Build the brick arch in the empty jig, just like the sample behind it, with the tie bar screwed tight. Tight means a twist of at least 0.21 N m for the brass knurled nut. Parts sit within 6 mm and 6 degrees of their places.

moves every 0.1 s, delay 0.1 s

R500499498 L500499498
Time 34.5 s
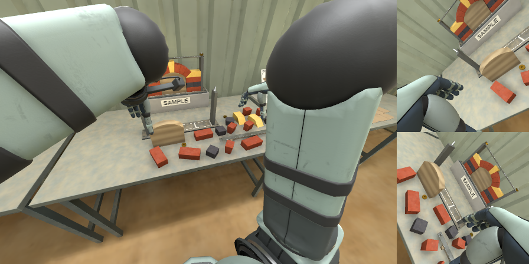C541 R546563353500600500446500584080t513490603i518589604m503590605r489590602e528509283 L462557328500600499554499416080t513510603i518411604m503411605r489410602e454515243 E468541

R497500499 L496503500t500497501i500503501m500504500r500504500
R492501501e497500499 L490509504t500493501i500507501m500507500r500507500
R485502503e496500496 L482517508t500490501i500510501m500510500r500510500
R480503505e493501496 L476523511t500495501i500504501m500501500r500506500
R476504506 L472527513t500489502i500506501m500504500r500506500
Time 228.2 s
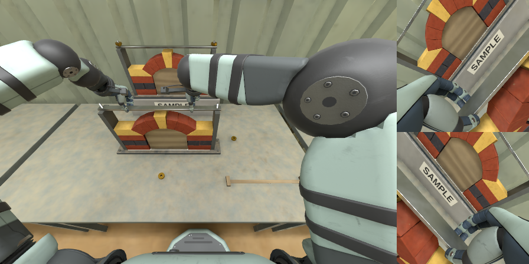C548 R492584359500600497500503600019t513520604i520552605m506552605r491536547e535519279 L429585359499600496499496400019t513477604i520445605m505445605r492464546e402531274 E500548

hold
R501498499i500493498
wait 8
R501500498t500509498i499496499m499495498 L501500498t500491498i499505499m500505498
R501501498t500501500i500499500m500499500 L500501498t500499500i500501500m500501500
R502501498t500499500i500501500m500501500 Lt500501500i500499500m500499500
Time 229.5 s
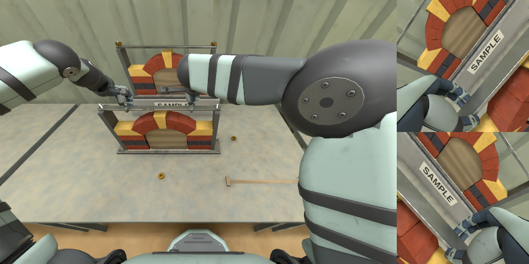C548 R492584359500600497500503600020t513520604i521552606m505552605r491536547e534520279 L429585359499600496499496400020t513478605i520445605m505445605r492464546e402531274 E500548

hold
R501501498t500499500i500501500m500501500 Lt500501500i500499500m500499500
Ri500501500m500501500 Li500499500m500499500
Rt500496500i500505500m500505500 Lt500505500i500496500m500495500
Rt500493500i499511500m500511500r500499504 Lt500507500i500491500m500491500r500501504
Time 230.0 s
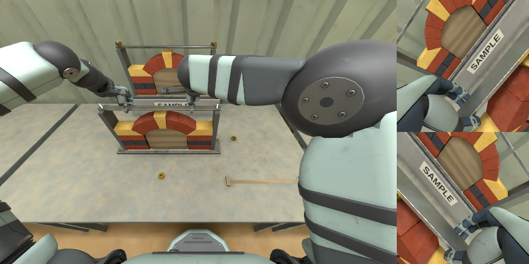C548 R492585359500600497500503600023t513518605i521554606m505554606r491536547e534520280 L428585359499600496499496400024t513479605i520443606m505443605r492464546e402531274 E500548

Rt500493500i499511500m500511500r501497505 Lt500508500r500503505
Rt500496500r501498506 Lt500505500r500502506
Rt500499500r500499505 Lr500501505
Rt500501500r500500504 Lr500500504
hold
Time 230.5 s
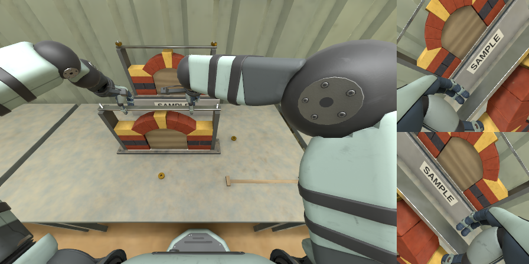C548 R492585359500600497500503600041t513512605i520566606m506566606r491534554e534520280 L429585359499600496499496400040t513487605i520434606m505434605r492466554e402531274 E500548

hold
L502498499r500500501
R501498499
hold
hold
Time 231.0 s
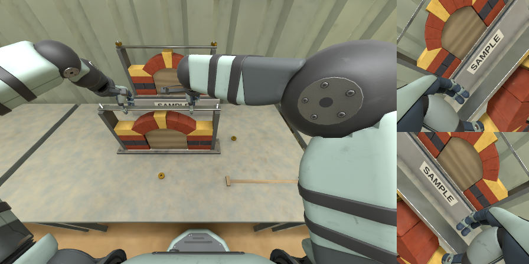C548 R492584359500600497500503600040t513513605i520566606m506566606r492534555e534520280 L429585359499600496499496400040t513487605i520434606m505434605r492466555e402531274 E500548

hold
hold
hold
R502499498
L502499498
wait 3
R501489498t500498500i500503500m500503500 L501492499t500503500i500497500m500497500
R503478497 L501485499
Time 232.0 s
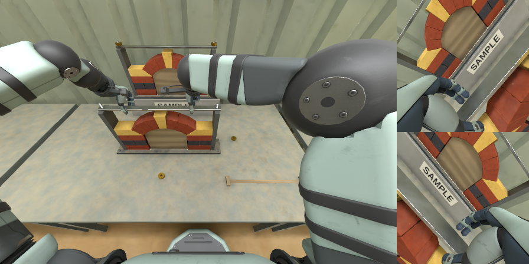C548 R492584359500600497500503600040t513513605i520566606m506566606r492534555e534519279 L429585359499600496499496400040t513487605i520434606m505434605r492466555e403531274 E500548

R510473488500501500500 L504479495
R518474477 L508477490
R527482468501502500500t500499500 L515485481
R536493464501503500500 L521496473500501501500
R542503466500503500500 L523504472
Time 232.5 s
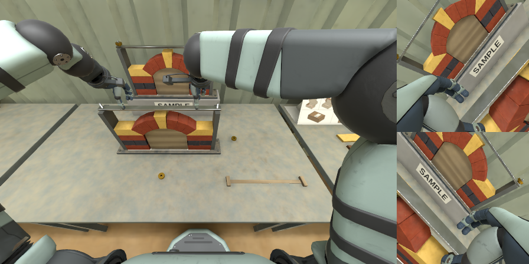C548 R501572349500600498502502600045t513511605i520568606m506569606r492534555e546510267 L433576354499600496499496400046t513490605i520431606m505431605r492466555e404526269 E500548

R546511474500503500500 L523508473500501500500
R548518485500503500500e541499496 L522511474
R547522495500503500500e541506506 L522514476500501500500
R547525502500503500500e535509509 L523517478500502500500
R546527507500503500500e529511509 L524519481
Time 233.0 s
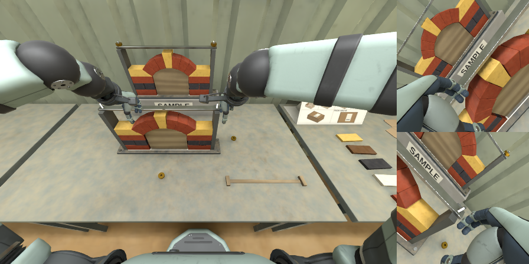C548 R529582341500600499509501600045t513510605i520568606m506569606r492534555e568509265 L446583339498600497496497400046t513490605i520431606m505431605r492466555e401526266 E500548

R545527509500503499500e525512510 L523521484500501499500
R545528511500503499500 L523524487
R543527512501503500500 L522526491500501500500
R544528512501503500500 L522527493
R545527511500503500500 L522528494501501500500e513505521
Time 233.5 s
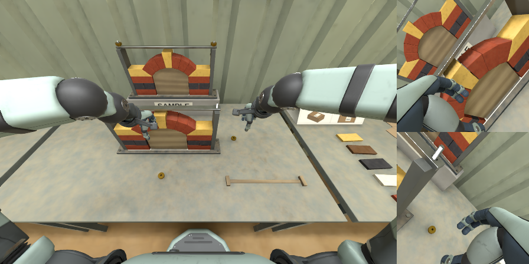C548 R551596347500600500514500599045t513510605i520568606m506569606r492534555e582517270 L457596333498600497494497400046t513490605i520431606m505431605r492466555e406526272 E500548

R545527511500503500500 L522528495501502500500
R544527510501503500500 L521528496
R544525509501503499500 L520528496
R543524508501503499500 L519527496500501500500
R540523507 L518525496
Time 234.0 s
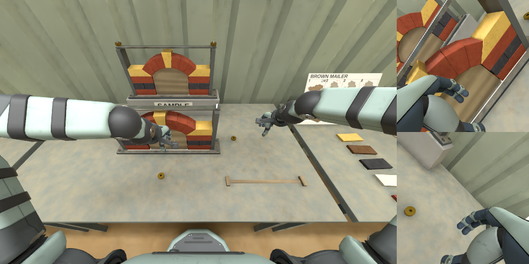C548 R576611354500600500519500598045t513510605i520568606m506569606r492534555e594527273 L469612331498600498492498400046t513490605i520431606m505431605r492466555e417529284 E500548

R532518505501502500500 L515520497501501499500
R524512503 L511515497
R512506501 L504507497
L500501498
hold
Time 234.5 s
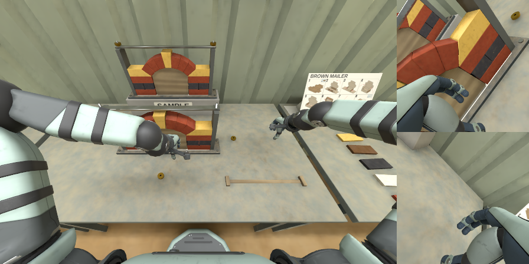C548 R589619356500600501521499598045t513510605i520568606m506569606r492534555e598532274 L475620330499600499491498400046t513490605i520431606m505431605r492466555e422531289 E500548

hold
hold
hold
R498499499 L498500500
R497499500
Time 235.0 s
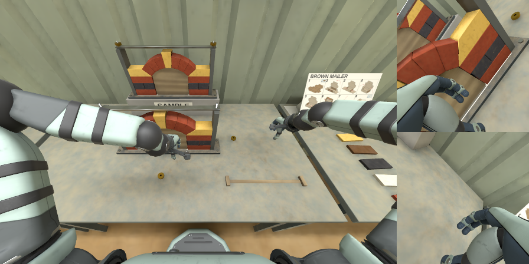C548 R588618357500600501521499598045t513510605i520568606m506569606r492534555e598532274 L475620330499600499491498400046t513490605i520431606m505431605r492466555e422531289 E500548

hold
hold
hold
hold
B500507500
B500521500
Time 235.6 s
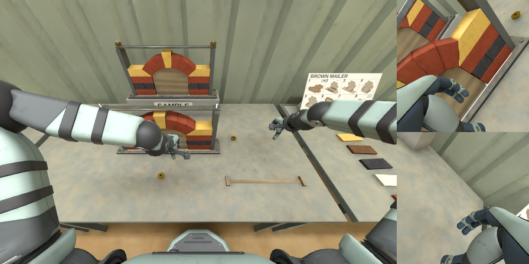C548 R588619357500600501521499598045t513510605i520568606m506569606r492534555e597532274 L474620330498600499491498400046t513490605i520431606m505431605r492466555e421531289 E500548

B500535500
B500546501
B500554501
B500555500
B500550500
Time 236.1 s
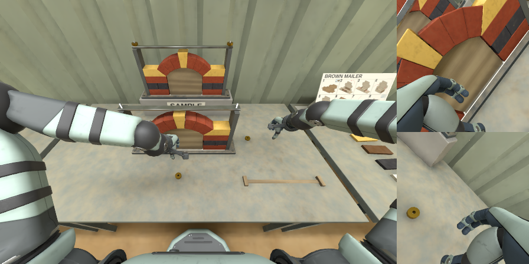C548 R588618357501600501521499598045t513510605i520568606m506569606r492534555e599532274 L475620330499600499491499400046t513490605i520431606m505431605r492466555e423531289 E500548

B500543500
B500530500
B500515501
hold
hold
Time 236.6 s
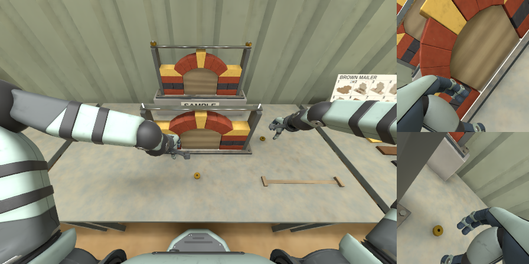C548 R589618357500600501521499598045t513510605i520568606m506569606r492534555e600532274 L476620330499600499491499400046t513490605i520431606m505431605r492466555e424531289 E500548

hold
hold
hold
hold
hold
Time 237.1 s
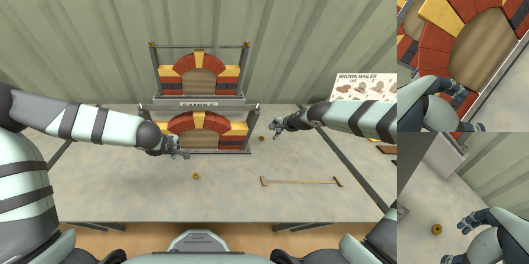C548 R588618357500600501521499598045t513510605i520568606m506569606r492534555e598532274 L475620330499600499491499400046t513490605i520431606m505431605r492466555e422531289 E500548

hold
hold
R500500499 L501500498
R500504503 L505504496
R501510507 L512510493
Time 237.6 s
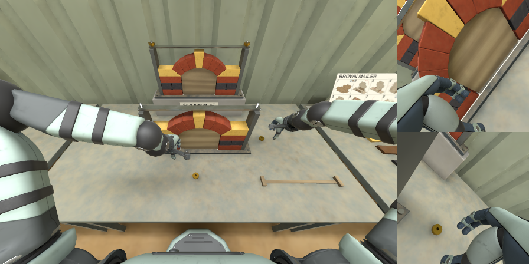C548 R589619358500600501521499598045t513510605i520568606m506569606r492534555e598533275 L476621330499600499491499400046t513490605i520431606m505431605r492466555e424531290 E500548

R501515513 L519517490500501500500
R502519518 L525521488
R502522522 L529523484501502500500
R501523522 L529522480
R500522518 L525520478500501499500
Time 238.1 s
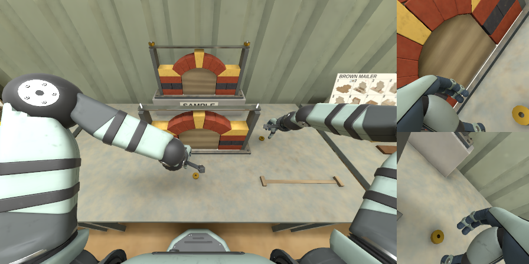C548 R589631368500600500521500598045t513510605i520568606m506569606r492534555e594541286 L490632322498600499489499401046t513490605i520431606m505431605r492466555e444535297 E500548

R499519513 L520518479500501499500
R499515507 L511516485
R499511503500500499500 L504514492
R499505501 L501508497
hold
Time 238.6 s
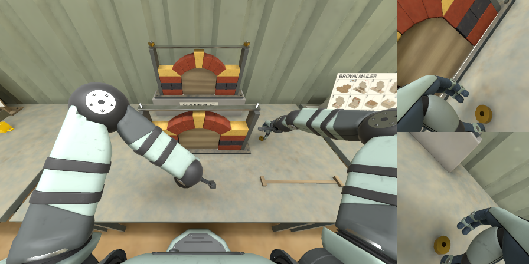C548 R589639373500600500521500598045t513510605i520568606m506569606r492534555e591548292 L496640316499600499488499401046t513490605i520431606m505431605r492466555e455540299 E500548

hold
L499499498
Le496504503
hold
R499503499t500503500i500497500m500497500 L498503500t500497500i500503500m500503500
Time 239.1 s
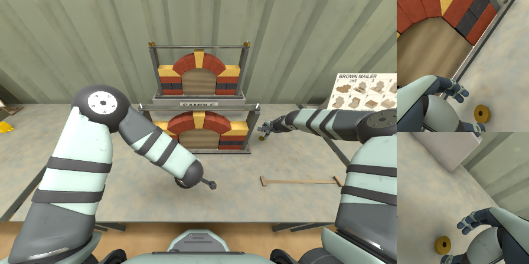C548 R589639373500600500521499598045t513510605i520568606m506569606r492534555e591548292 L496641316499600499488499401046t513490605i520431606m505431605r492466555e455541300 E500548

R499509500500501500500t500505499i500498499m500497499 L498509499501500500500t500495500i499502500
R499514500t500501500i500499500m500498500 L499514499t500498500m500501500
R499516499t500503500i500498500m500498500 L499517499t500497500i500502500m500502500
R499514499t500507500i500496500m500496500r500500499 L499515499t500493499i500505499m500504499r500500499
R499509499t500503500i500497500m500497500r500500501 L499510499t500497500i500503500m500503500r500501500
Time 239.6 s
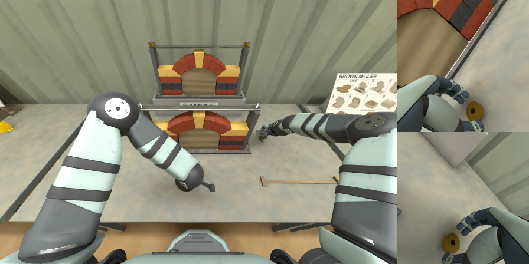C548 R589647373500600500522500598035t513516604i520564605m506564605r492534555e591552294 L496648316499600500488500401035t513484604i520436605m505436605r492466555e458546302 E500548

R499505499t500504500i500495500m500495500 L499506499t500496500i500505500m500505500r500500501
Rt500503500i500495500m500495500r500500501 Lt500497500i500504500m500504500r500500501
Ri500495500m500495500 Lt500496500i500505500m500505500
Rt500504500i500494500m500495500 Lt500496500i500505500m500505500
Rt500504500i500496500 Lt500498500i500502500m500502500
